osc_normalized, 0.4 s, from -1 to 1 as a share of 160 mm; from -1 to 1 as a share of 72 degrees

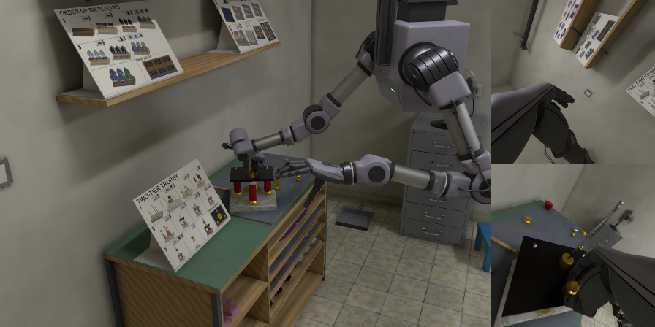R 514 -392 179, 1 0 -100, -59 -81 -1, 19, tips 13 29 124, 22 63 125, 5 62 125, -11 40 60, -27 38 54. L 421 286 427, 76 4 -65, -65 20 -74, 96, tips 15 12 123, 26 -105 124, 5 -106 125, -16 -106 122, -40 -102 103. Base. Camera 565 1411 975, -1 -92 -38, -100 3 -4

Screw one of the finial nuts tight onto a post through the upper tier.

[-0.003, -0.003, 0.002, -0.001, -0.003, -0.024, 0.92, -0.005, -0.043, 0.022, 0.000, 0.022, 0.008, 0.000, 0.023, 0.012, 0.000, 0.006, -0.012, -0.001, 0.008, -0.014, 0.000, 0.000, 0.000, 0.000, 0.000, 0.000, -1.00, 0.000, 0.000, 0.000, 0.000, 0.000, 0.000, 0.000, 0.000, 0.000, 0.000, 0.000, 0.000, 0.000, 0.000, 0.000, 0.000, 0.000, 0.000]
